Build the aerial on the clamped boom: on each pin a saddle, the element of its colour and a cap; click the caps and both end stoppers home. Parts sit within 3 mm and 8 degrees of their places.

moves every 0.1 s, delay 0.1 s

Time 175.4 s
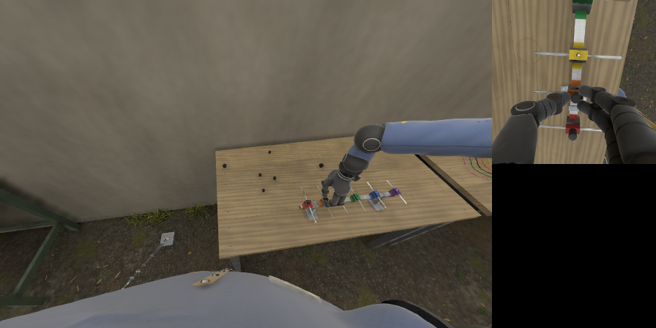C551 R593681340500600500515500401010t500483677i515516678m485516678e676545293

R498496499t500500499i500494500m500494500
Rt500503499i500498499m500498499
R499497499t500508496i500495497m500495497
Rt500513495i500492496m500493496
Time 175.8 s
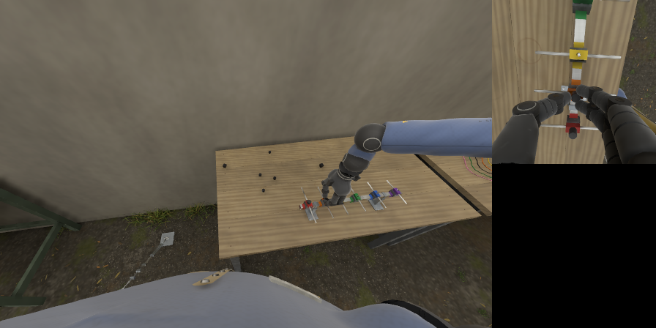C551 R593681340500600500515500401007t500484677i515513679m485513679e676545293

Rt500513494i500491496m500492496
Rt500512495m500492497
hold
hold
R499498499
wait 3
Rt500507497i500495498m500495498
Rt500501500i500499500m500499500
Rt500499500i500501500m500501500
Rt500498500i500503500m500503500
Rt500497500i500504500m500504500
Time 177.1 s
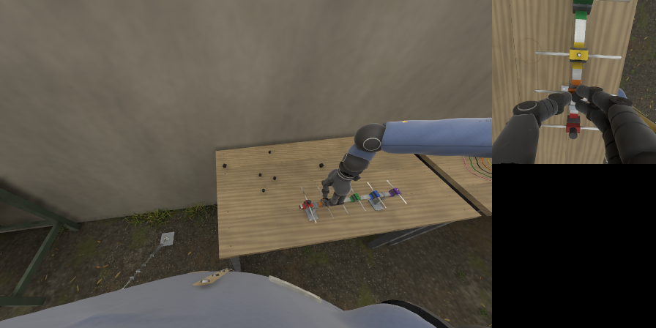C551 R593681340500600500515500401006t500484677i515513678m485513678e676545293

hold
Ri500502500m500502500
Ri500501500
Rt500499500i500501500m500501500
hold
R498495499t500495500i500505500m500505500
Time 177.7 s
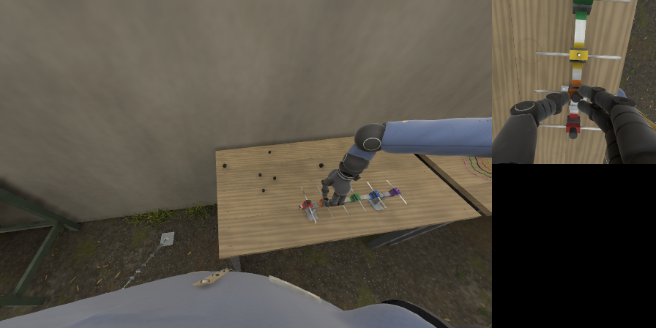C551 R593680341500600500515500401014t500481677i515517678m485518678e676545293

R497485499
R488479503
R468482512
R449493521e467496549
